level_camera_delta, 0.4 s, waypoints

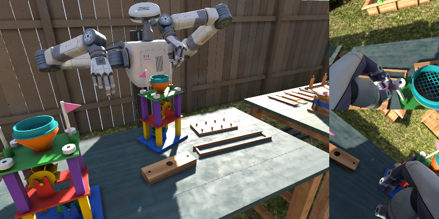R -232 227 731, 0 100 0, 39 0 -92, 21, tips 15 29 124, 24 64 126, 6 65 125, -10 40 66, -21 39 59. L 37 159 906, -18 95 -25, -76 3 65, 0, tips 15 -39 124, 23 -53 125, 6 -53 125, -10 -43 56, -22 -42 51. Base. Camera 529, -1 40 92, 100 4 0

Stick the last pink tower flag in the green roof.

R500500500500500500501t500500500i500500500m500500500r500500500l500500500 L500509500t501489496i499505498m500505497r500500500l500500500 B500500500
